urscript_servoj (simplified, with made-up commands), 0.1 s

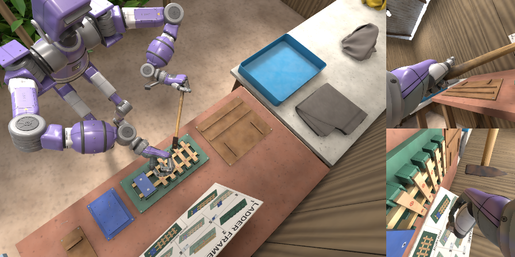R joints 140 29 -118 90 21 -45 25, 752 -120 912, 77 -49 -41, 54 84 0, 0, tips 17 39 106, 19 51 108, 7 44 69, -10 41 61. L joints 129 57 -121 134 -12 -99 130, 567 242 884, 78 11 -62, -51 -46 -72, 0, tips 62 -97 79, 22 -37 62, 5 -41 52, -12 -41 48. Torso joints 276. Base. Camera 905 -242 1770, -22 37 -90, 76 64 8
right: servoj([2.4435, 0.5112, -2.0617, 1.5629, 0.3579, -0.7783, 0.4373])
right: rq_move(255)
right: set_thumb([0.017, 0.039, 0.106])
right: set_index([0.019, 0.051, 0.108])
right: set_middle([0.007, 0.044, 0.069])
right: set_ring([-0.010, 0.041, 0.061])
left: servoj([2.2500, 1.0005, -2.1159, 2.3353, -0.2102, -1.7278, 2.2740])
left: rq_move(255)
left: set_thumb([0.062, -0.097, 0.079])
left: set_index([0.022, -0.037, 0.062])
left: set_middle([0.005, -0.041, 0.052])
left: set_ring([-0.012, -0.041, 0.048])
set_torso([0.276])
set_base([0.000, 0.000, 0.0000])

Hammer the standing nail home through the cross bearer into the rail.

right: servoj([2.4443, 0.5134, -2.0613, 1.5664, 0.3564, -0.7798, 0.4382])
right: set_thumb([0.018, 0.041, 0.105])
right: set_index([0.020, 0.050, 0.107])
left: servoj([2.2768, 1.0288, -2.0243, 2.3710, -0.1709, -1.7202, 2.3090])
left: set_thumb([0.065, -0.095, 0.079])
left: set_index([0.022, -0.039, 0.058])
left: set_middle([0.005, -0.045, 0.052])
left: set_ring([-0.012, -0.042, 0.046])
